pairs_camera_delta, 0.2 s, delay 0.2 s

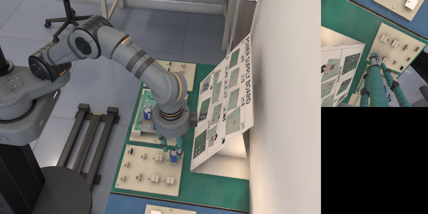R 44 130 1103, 8 60 80, -55 69 -47, 42. Base. Camera 1775, 0 -68 -73

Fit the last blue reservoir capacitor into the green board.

position x=+1 y=-1 z=+1 rotation rx=-5.4 ry=-7.7 rz=-4.0 | base forward=+0 left=+0 turn_left=+0.0
